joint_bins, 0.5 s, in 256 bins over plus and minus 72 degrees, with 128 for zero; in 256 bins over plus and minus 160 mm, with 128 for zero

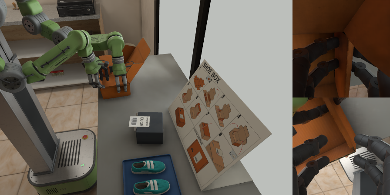R joints -16 -48 70 93 138 126 -91, 389 -95 104, 22 12 -97, -42 -88 -20, 38, tips 18 -27 147, 18 27 147, -18 27 147, -18 -27 147. L joints -30 -1 58 42 156 111 -92, 485 -99 46, 1 -25 -97, 5 -97 25, 3, tips 18 10 146, 18 -9 145, -18 -9 145, -18 10 145. Torso joints 720. Base. Camera 483 -938 658, 12 77 -63, 98 -18 -2

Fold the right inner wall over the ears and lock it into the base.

142 133 143 102 127 142 78 64 128 130 127 128 125 127 128 126 127 128 132 127 128 128 128 128 128 128 128 0 128 128 128 128 128 128 128 128 128 128 128 128 128 128 128 128
